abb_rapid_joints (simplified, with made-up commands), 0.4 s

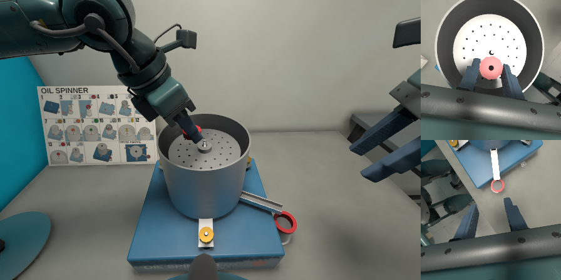R joints 108 77 -63 131 -53 99 -5, 283 -234 323, 12 32 -94, 94 -35 0, 44. L joints 119 36 -91 115 -72 70 21, 395 27 300, 22 -38 -90, -87 -50 0, 36. Torso joints 274. Base. Head -2 38. Camera 116 -3 494, 79 -3 -62, -3 -100 0
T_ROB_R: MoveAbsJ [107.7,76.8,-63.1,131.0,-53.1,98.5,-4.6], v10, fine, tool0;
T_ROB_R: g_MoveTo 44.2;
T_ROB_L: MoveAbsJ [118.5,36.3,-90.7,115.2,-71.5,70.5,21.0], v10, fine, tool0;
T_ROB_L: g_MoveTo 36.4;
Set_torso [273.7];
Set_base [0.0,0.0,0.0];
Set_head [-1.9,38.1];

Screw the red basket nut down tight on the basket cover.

T_ROB_L: MoveAbsJ [117.6,36.4,-91.3,116.2,-72.9,69.3,21.6], v30, fine, tool0;
T_ROB_L: g_MoveTo 25.1;
